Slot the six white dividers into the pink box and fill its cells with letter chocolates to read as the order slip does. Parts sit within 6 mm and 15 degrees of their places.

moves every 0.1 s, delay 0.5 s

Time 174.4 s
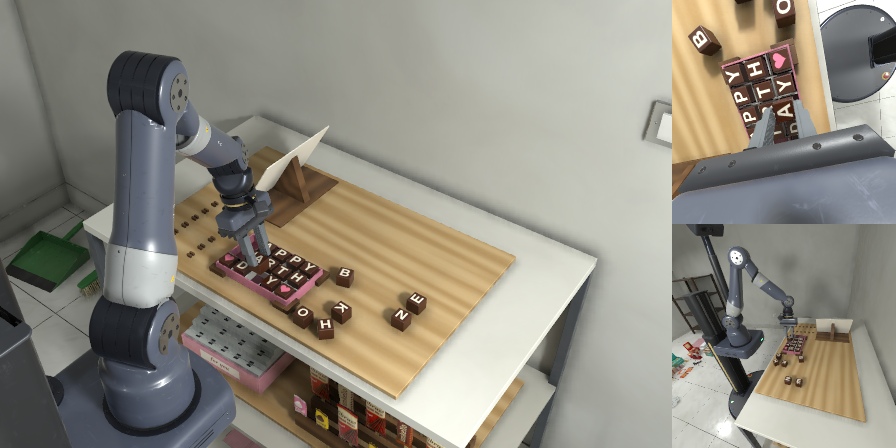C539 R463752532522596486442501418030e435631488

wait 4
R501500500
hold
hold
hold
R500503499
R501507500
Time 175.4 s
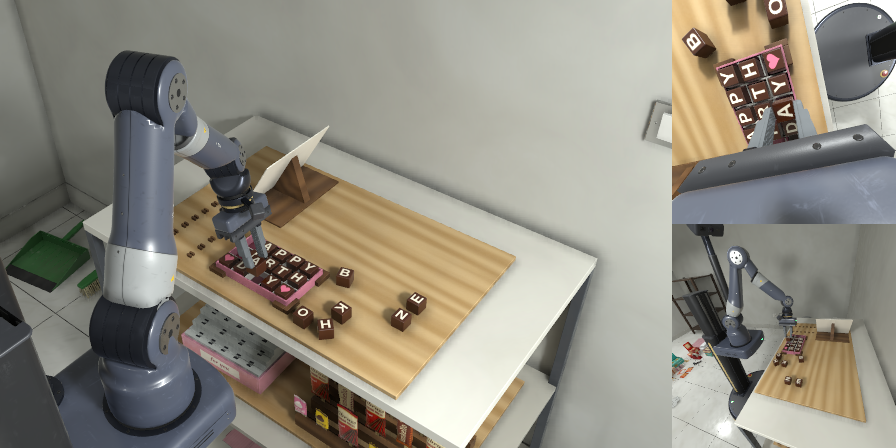C539 R462753531521597485441501419030e435631487

R501510500500501500500
R500511499
R499512498
R499511498
R500509498
R500507498
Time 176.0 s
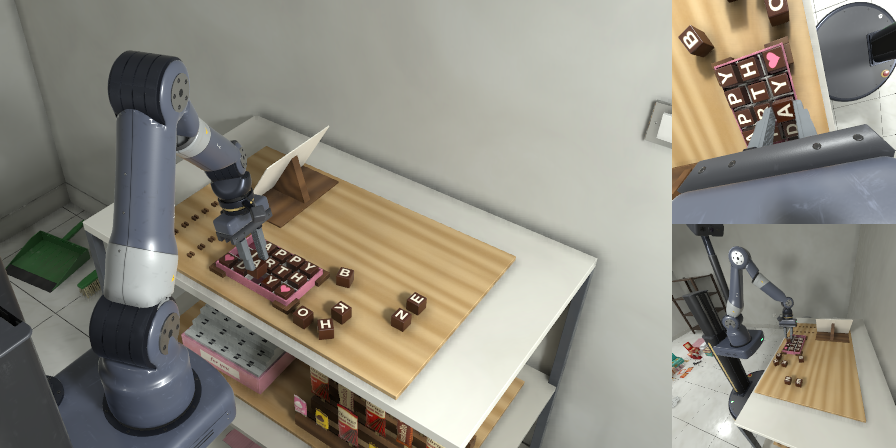C539 R462755531521597485441501419030e435631489

R500506499
R500505499500500500504
hold
R500503500
hold
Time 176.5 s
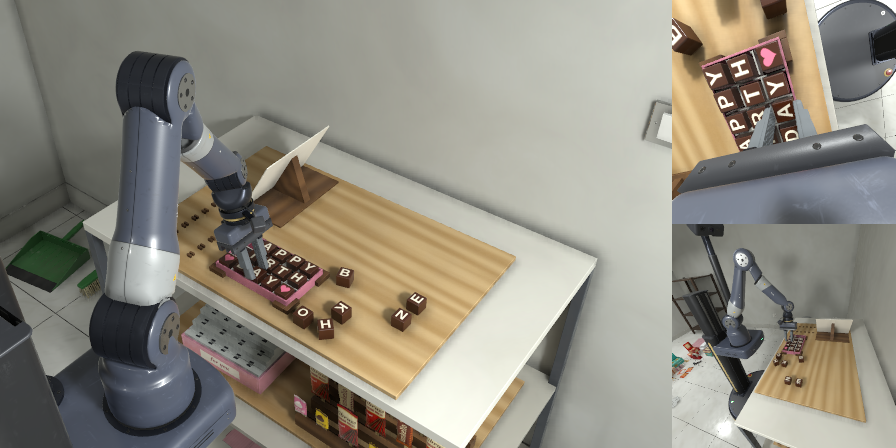C539 R462761531521597485441501420030e436634493

hold
R500495499
R502489499
R508484500501498501500
R517483501502497502510
R530488501503495504500
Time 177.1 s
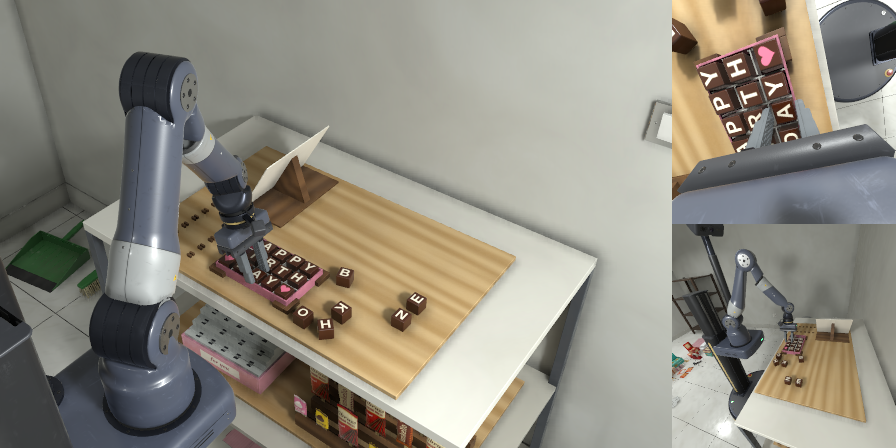C539 R462763531521596485441500420034e437635495

R541494502504492506500
R546499502504491507500
R548501502504491506500
R548502502504491506500
R546502502504491507500
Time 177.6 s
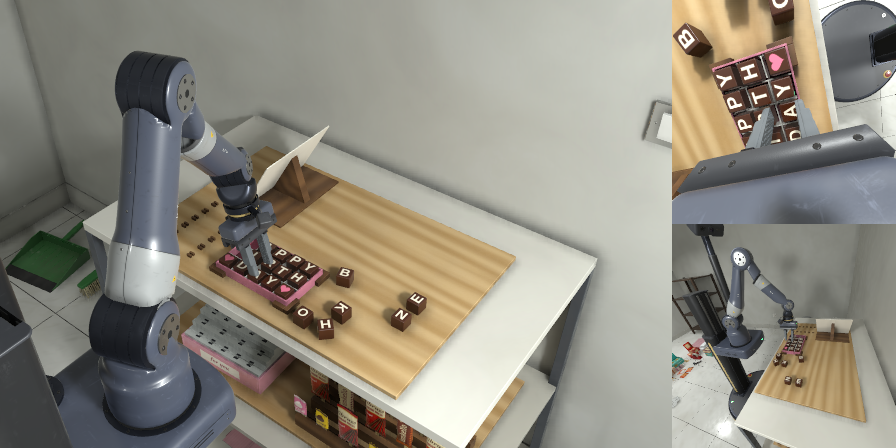C539 R466757531520597486443501418034e438633490

R543502502503491506500
R535501501502492505500
R524501500502495503500
R515500500501497502500
R507500500
